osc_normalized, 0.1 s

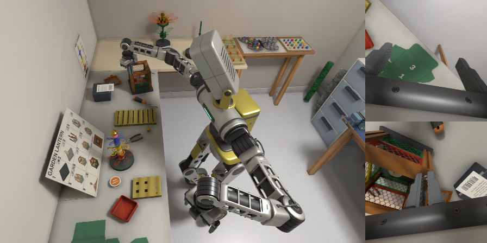R 347 -663 987, 0 1 -100, 83 55 0, 8. L 335 397 1140, 0 0 -100, -33 94 0, 110. Base. Camera 520 595 1925, -28 -59 -76, -93 37 5

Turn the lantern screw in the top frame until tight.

[0.000, -0.003, 0.000, 0.001, -0.002, -0.261, 0.91, 0.000, 0.000, 0.000, 0.000, 0.000, 0.000, -1.00, 0.000, 0.000, 0.000]
